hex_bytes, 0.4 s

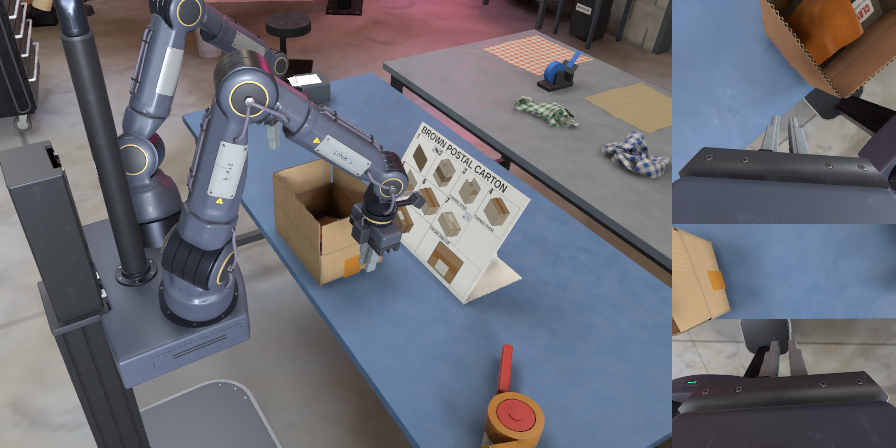R 71 842 963, -12 99 5, 51 11 -85, 12. L -163 861 1476, -1 99 -10, -32 -10 -94, 12. Base. Camera 1083, 0 61 79, 100 -1 0

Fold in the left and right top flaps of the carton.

9E055988387A814810E328FD7E48197778434B8E3A800800800
